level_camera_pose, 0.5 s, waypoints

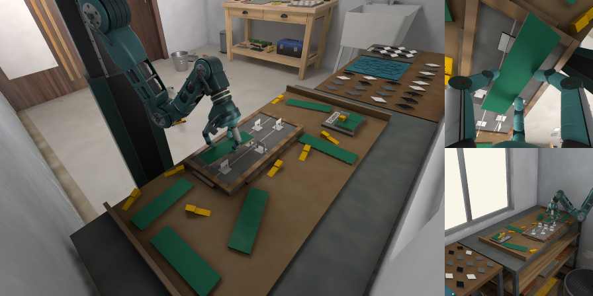R -23 471 596, -5 100 7, -63 -9 77, 68, tips 0 -48 152, 34 20 152, -34 20 152. Base. Camera 563, -4 64 77, 100 7 0
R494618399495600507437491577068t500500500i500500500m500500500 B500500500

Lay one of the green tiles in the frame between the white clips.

R494621399493599508436490576053t500514498i492495498m508495497
